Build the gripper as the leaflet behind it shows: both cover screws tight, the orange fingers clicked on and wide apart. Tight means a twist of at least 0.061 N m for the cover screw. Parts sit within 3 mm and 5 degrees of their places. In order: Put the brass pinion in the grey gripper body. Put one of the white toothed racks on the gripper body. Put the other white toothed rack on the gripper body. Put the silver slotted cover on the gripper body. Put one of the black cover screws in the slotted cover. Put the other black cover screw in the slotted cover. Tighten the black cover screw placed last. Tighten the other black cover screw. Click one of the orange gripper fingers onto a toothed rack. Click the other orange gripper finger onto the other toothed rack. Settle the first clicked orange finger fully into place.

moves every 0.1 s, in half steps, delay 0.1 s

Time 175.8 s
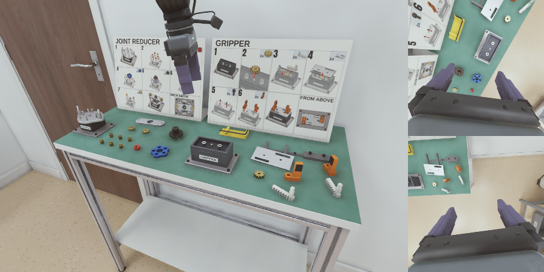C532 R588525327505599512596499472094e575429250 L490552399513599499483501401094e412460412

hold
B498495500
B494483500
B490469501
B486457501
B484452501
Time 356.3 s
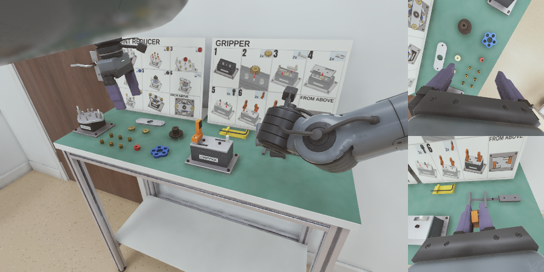C532 R542582376526559576596495471018e590506292 L441565411513599499484501401094e369468385

R440478507499516497500
R458484505499512497500
R480490502
hold
hold
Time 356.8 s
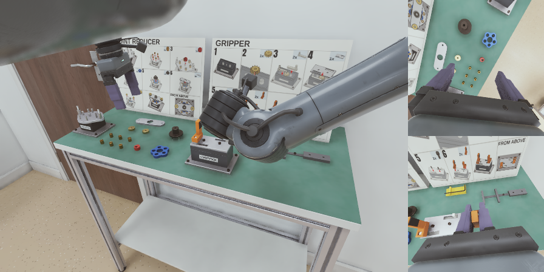C532 R527576378536559572591493460018e577506312 L440565411513599499484501401094e369468385

R500500500
hold
hold
hold
R488502509
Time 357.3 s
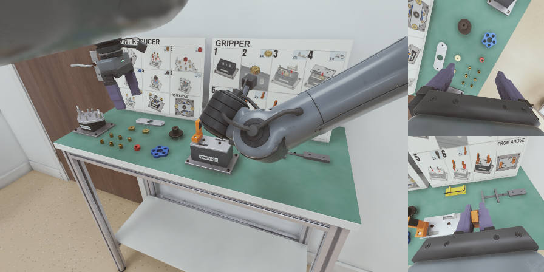C532 R527576377536559572591493460018e577506312 L441565411513599499484501401094e369468385

R474502520
R462502529
R457504533
R458504531
R463504527501498498500
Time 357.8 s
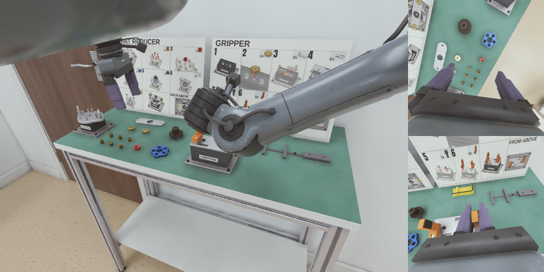C532 R518577384536559572591493460018e571511313 L441565411513599499484501401094e369468385

R475506518
R488508509
R496510502
R499512502
R499512502
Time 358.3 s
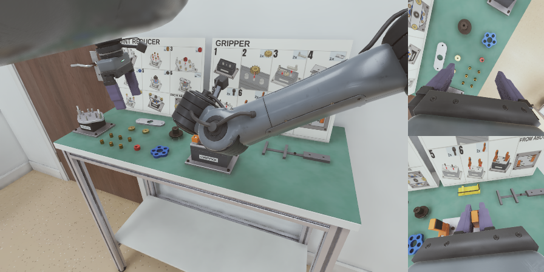C532 R513580388536558573592493460018e565516315 L441565411513599499484501401094e369468385

R500508500
R501504498
hold
hold
hold
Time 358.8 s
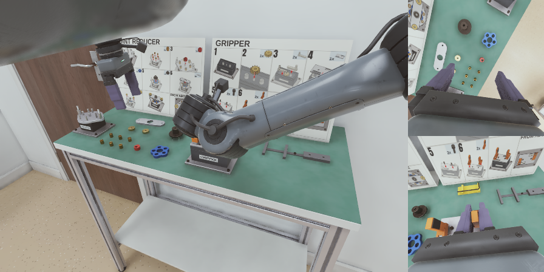C532 R514581388536558573592493460018e565516314 L441565411513599499484501401094e369468385

R500504500
R500506500
R499508502
R500510500
R500510500
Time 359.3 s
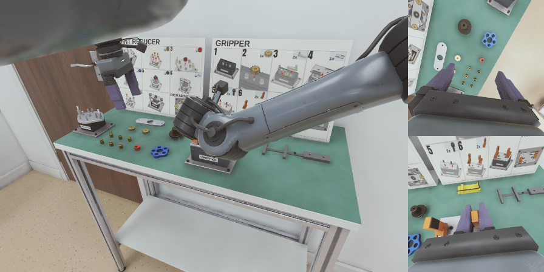C532 R513583388536559573592493460018e565517314 L441565411513599499484501401094e369468385

R500508500
Re495512492
R500508500
hold
hold
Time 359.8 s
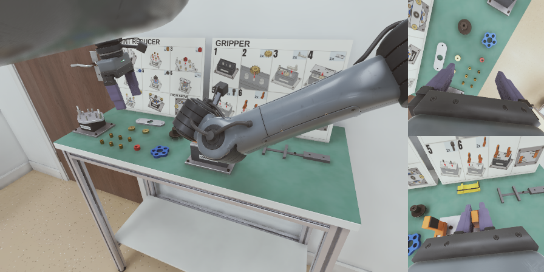C532 R513583388536558573591493460018e564518313 L441565411513599499484501401094e369468385

R500504500
R500502500
R500498500
R500496500
hold
R502496501
hold
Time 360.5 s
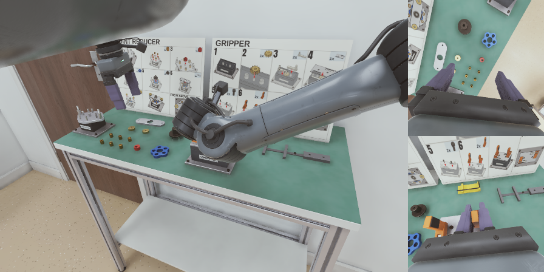C532 R513582388536559573592493460018e564518313 L441565411513599499484501401094e369468385

hold
R500500500
R500502500
hold
R500502500
